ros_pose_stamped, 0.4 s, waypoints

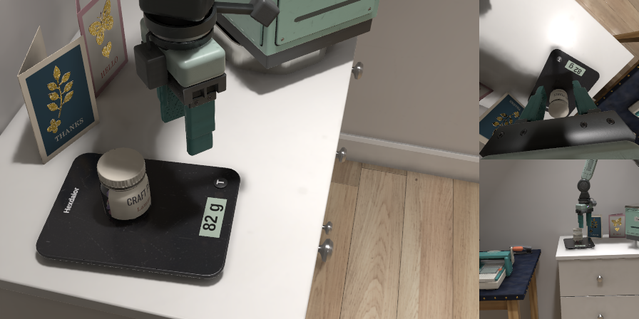R 285 246 130, 0 0 -100, 0 100 0, 52. Camera 516 720 608, -38 -59 -71, -85 52 2
pose: {position: {x: 0.2853, y: 0.2456, z: 0.1299}, orientation: {x: 0.000, y: 1.000, z: 0.000, w: 0.002}}
gripper: {position: 0.0521}

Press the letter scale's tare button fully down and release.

pose: {position: {x: 0.2464, y: 0.2539, z: 0.0665}, orientation: {x: 0.000, y: 1.000, z: -0.001, w: -0.002}}
gripper: {position: 0.0000}
